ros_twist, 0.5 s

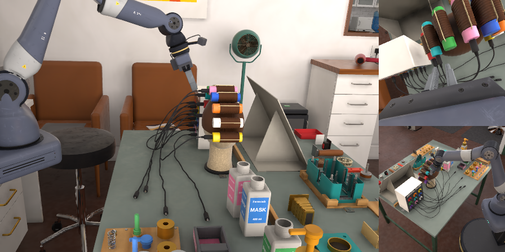R 542 -334 282, 24 -31 -92, -78 -62 0, 19. Base. Camera -439 -1042 545, 76 56 -32, 60 -80 4

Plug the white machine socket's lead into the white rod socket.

twist: {linear: {x: -0.205, y: -0.023, z: 0.029}, angular: {x: 0.00, y: 0.00, z: -0.59}}
gripper: {position: 0.019}
cmd_vel: {linear: {x: 0.000, y: 0.001}, angular: {z: 0.000}}
